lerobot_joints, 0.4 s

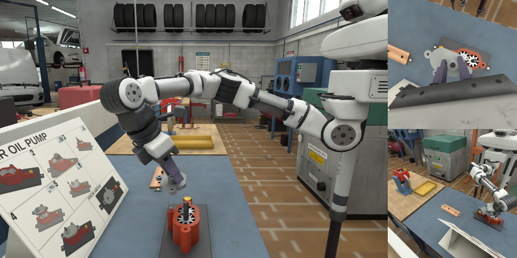R joints 10 111 -100 73 125 -115 25, 696 204 145, -39 -31 -87, -62 78 0, 25. Torso joints 534. Base. Camera 605 741 383, 8 -97 -23, -100 -8 0
{"j1.pos": 10.0, "j2.pos": 111.5, "j3.pos": -99.9, "j4.pos": 73.0, "j5.pos": 125.5, "j6.pos": -115.1, "j7.pos": 24.6, "grip.pos": 23, "t1.pos": 534.0, "forward.pos": 0.0, "left.pos": 0.0, "turn_left.pos": 0.0}

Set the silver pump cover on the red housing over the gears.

{"j1.pos": 6.6, "j2.pos": 111.5, "j3.pos": -100.0, "j4.pos": 75.7, "j5.pos": 128.1, "j6.pos": -112.7, "j7.pos": 30.4, "grip.pos": 16, "t1.pos": 534.1, "forward.pos": 0.0, "left.pos": 0.0, "turn_left.pos": 0.0}
